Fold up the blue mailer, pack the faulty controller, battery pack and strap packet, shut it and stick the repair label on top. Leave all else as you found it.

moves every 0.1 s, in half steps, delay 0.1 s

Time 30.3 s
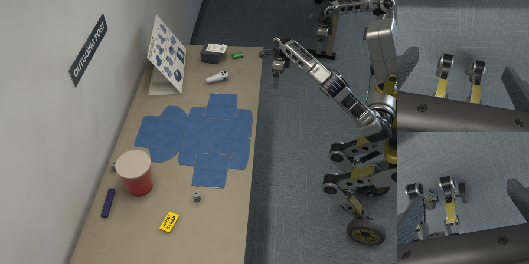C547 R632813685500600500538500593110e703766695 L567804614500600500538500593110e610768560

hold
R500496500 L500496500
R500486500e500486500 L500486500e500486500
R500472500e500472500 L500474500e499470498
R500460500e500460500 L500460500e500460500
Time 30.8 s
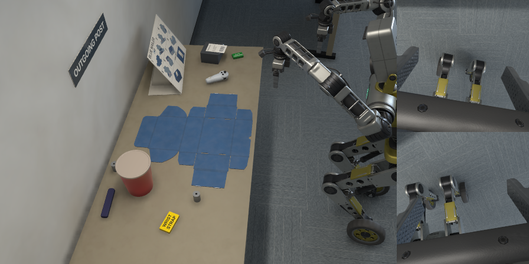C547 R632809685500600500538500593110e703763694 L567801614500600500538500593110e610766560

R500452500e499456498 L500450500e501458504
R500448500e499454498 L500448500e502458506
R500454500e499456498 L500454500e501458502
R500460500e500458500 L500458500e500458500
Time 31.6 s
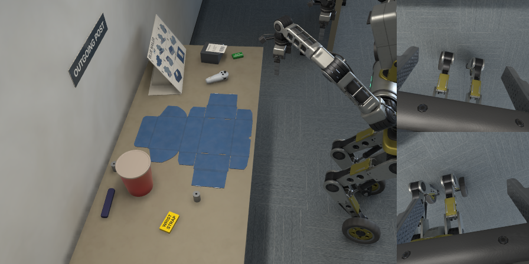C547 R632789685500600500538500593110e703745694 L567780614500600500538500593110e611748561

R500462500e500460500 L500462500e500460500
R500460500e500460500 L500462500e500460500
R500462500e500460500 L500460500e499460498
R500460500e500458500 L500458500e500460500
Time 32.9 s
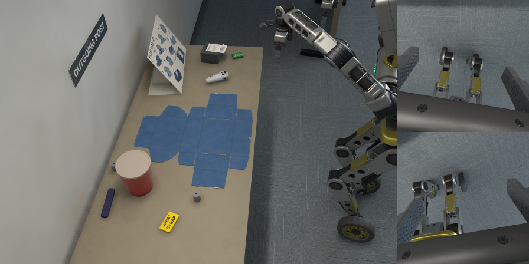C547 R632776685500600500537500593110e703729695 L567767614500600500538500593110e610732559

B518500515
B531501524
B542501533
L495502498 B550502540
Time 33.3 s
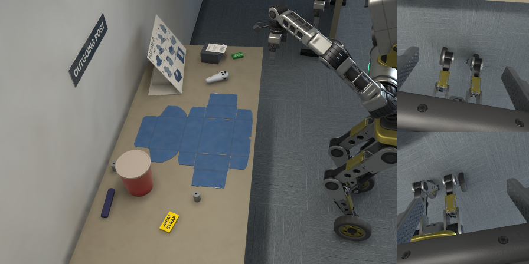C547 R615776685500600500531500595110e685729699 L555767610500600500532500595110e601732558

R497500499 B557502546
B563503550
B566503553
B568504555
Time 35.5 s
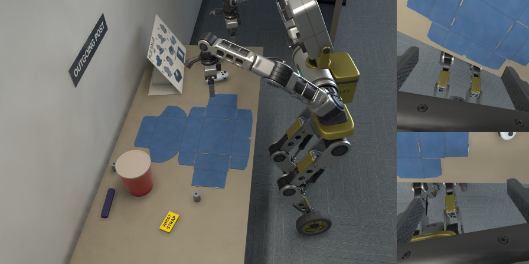C547 R515776660499600500494500600110e575730701 L488767568500600500493500600110e551732538

R496500512496512506500
R495500515497518508500
R495500519494524511500e525504514
R494500522492528512500e531506518
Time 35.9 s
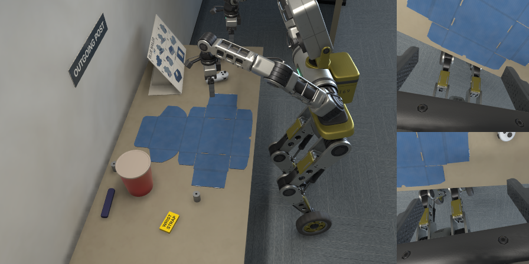C547 R514776664492600496509505599110e579731703 L488767568500600500493500600110e551732538

R493500525489530515500e532512522
R491504527487534516500e536518526
R491504527483538517500e538524530
R491504527479542517500e540528531
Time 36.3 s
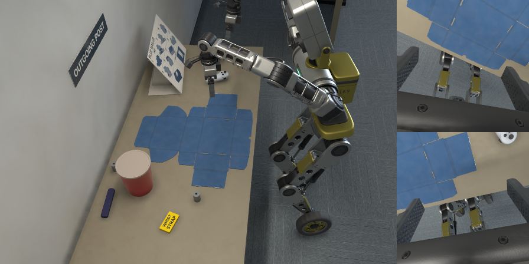C547 R512776670478597489533518593110e586734709 L488767568500600500493500600110e551732538

R490506523475544519500e540532531
R488506520471544518500e539538532
R486508514464546517500e537544533
R483512507457548515500
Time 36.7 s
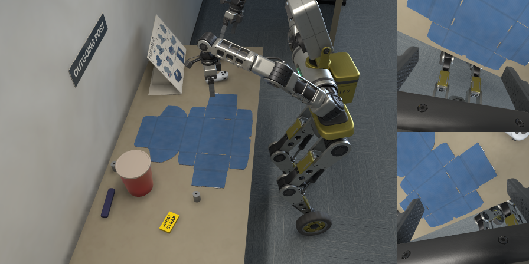C547 R510778673463590479555540573110e594742716 L488767568500600500493500600110e551732538

R483518494448548510500
R481522480438548501500
R481528464432546491500e499574530
R481534454425544478500e484576526
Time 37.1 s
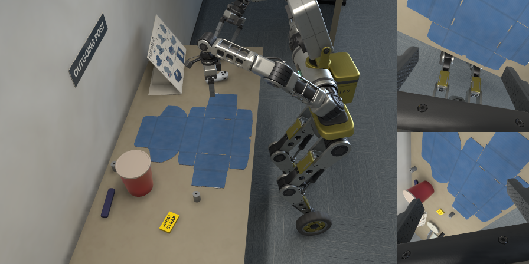C547 R506783668450574454575563520110e597757723 L488767568500600500493500600110e551732538

R482538445419544465500e477580522
R484542439414542452500e468586517
R487544434412538440500e463586510
R488544432412534430500e463590504
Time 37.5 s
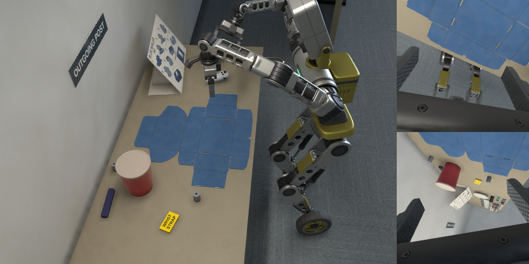C547 R503791657455556430589533469110e591775727 L488767568500600500493500600110e551732538

R490546431412532419500e461592498
R492546430413530412500e463596489
R493546428418524408500e462598481
R493552423429514408500e458598471
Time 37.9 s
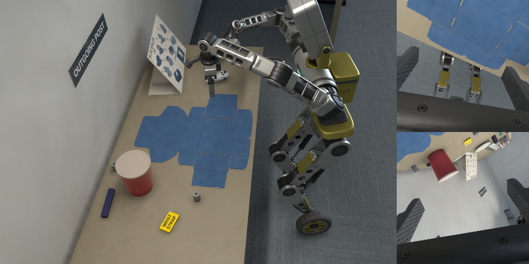C547 R501802640468527409570442458110e583795724 L488767568500600500493500600110e551731538

R494556414444502419500
R499562406467488438500
R507568398490474463500
R512568396513464489500
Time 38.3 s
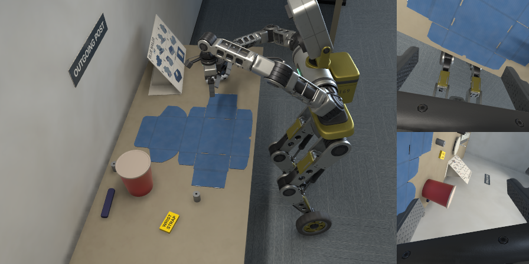C547 R501814622485517403544413478110e570814714 L488767568500600500493500600110e551731538

R516568405527460509500e416522441
R517566418535458518500e417500443
R516564431539458523500e419488444
R511560442542458524500e422478440
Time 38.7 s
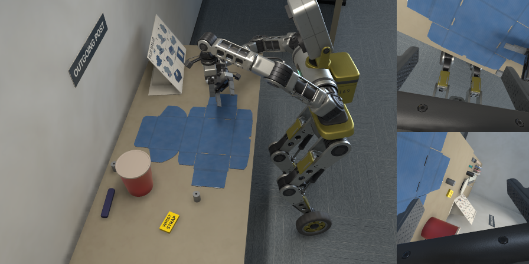C547 R505828603511539409559424474110e552816701 L488767568500600500493500600110e551732538

R507558454545460525500e427470441
R502552467545462527500e434464442
R496548480547466526500e441460444
R488540492547468526500e447454443
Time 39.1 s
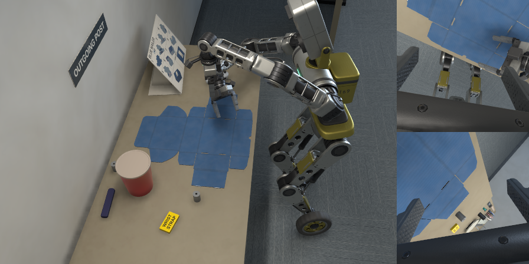C547 R505840596524570432580446472110e538809688 L488767568500600500493500600110e551732538

R480532499546472525500e455452447
R477524507545476525500e461452451
R474518515542478524500e466452453
R469508519539480523500e476456460
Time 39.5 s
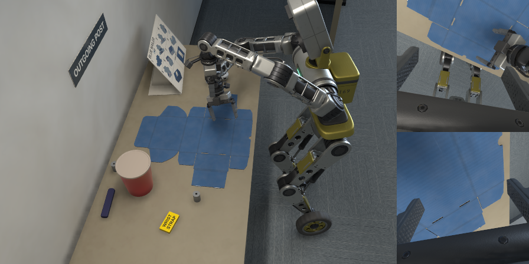C547 R501845597519591463593471475110e530799678 L488767568500600500493500600110e551732538

R467502520537484522500e478456461
R469498519533488519500
R471494520528490517500
R475490519523492515500
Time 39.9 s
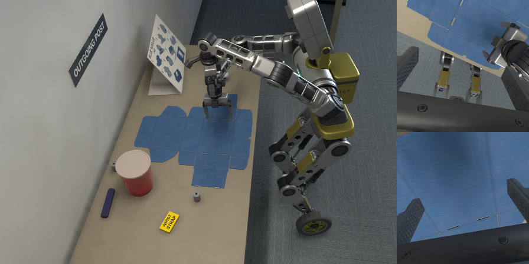C547 R494845601507599488598490480110e526791670 L488767568500600500493500600110e551732538

R478490515520494512500
R483492511514496509500
R490496506509498507500
R495498504
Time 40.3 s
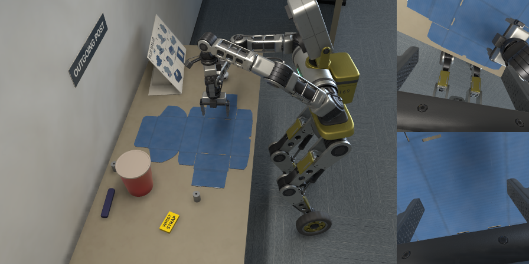C547 R490843604500600499599500483110e525787667 L488767568500600500493500600110e551732538

hold
hold
hold
R503546501500500500460 L518534502507488495465
R504594500501502497460 L538568504516474491500e514496421
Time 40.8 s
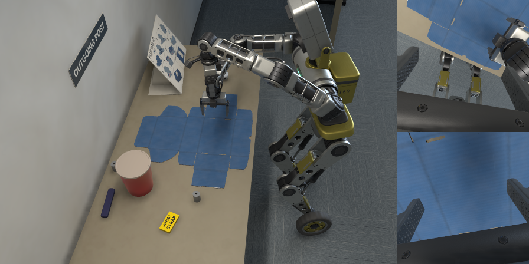C547 R490844604499600500599500483110e525789667 L489767568500600500492500600109e551731536

R504614500501502497460 L549582504520468490500e515502408
R502602499500500500464 L549580504520470490500e516508421
R501574502 L550580506517470489500e516510433
R500544500 L548582507519468488500e512522433
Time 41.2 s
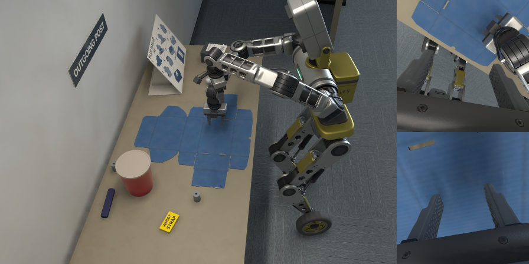C547 R491867604501600500598499483044e526799665 L500787569506599516467487594075e555733518

R504518499 L547580505520470490500e507532431
R514514497 L545580504520470490500
R542514492 L543580505519470488500
R570514487 L545582506517470489500e508542443
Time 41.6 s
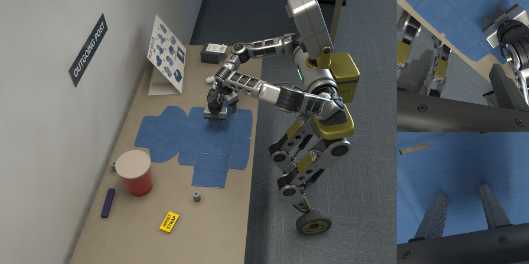C547 R493868603500600500598500482043e527799666 L510804571508595532446477581075e557739505

R587514485 L545580506517470489500
R587514485 L545578504519468488500e511548446
R561514491 L543578505520468490500e510556449
R529514497 L543578505518470491500e510564449
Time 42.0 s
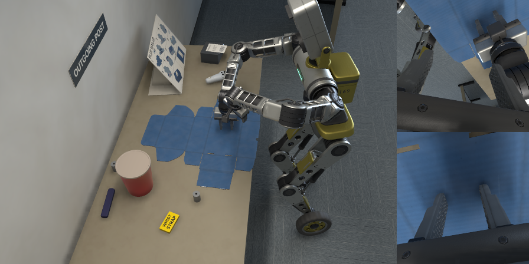C547 R507868601500600500598500483043e527800669 L519821572506589546427473563075e559750493

L543578505517470489500e511568452
R509514501e500500500 L543578505519470488500e516576453
L542578503520470490500e519584456
L542578503518470491500e520576464
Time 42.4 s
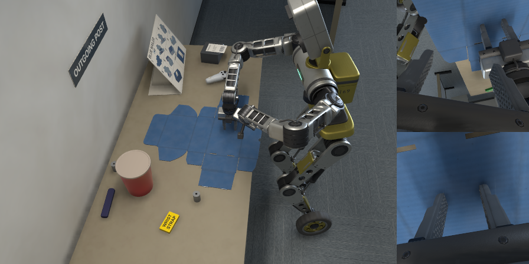C547 R508868601500600500598500482043e527799669 L527836573502582557415472544075e562766484

L540576503518468491500e521566472
L536576505515470490500e518568480
L536586509510482494500e506576489
L534592515506492498500e495572504
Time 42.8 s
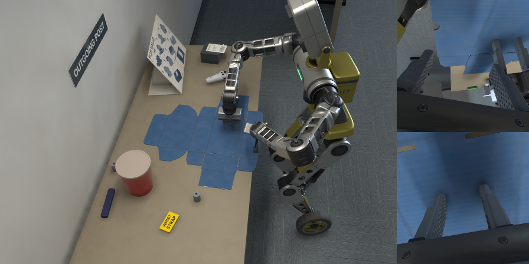C547 R508868601500600500598500482043e527799669 L536852574494575566406474521075e566781479

L522562513e490546508
hold
hold
hold
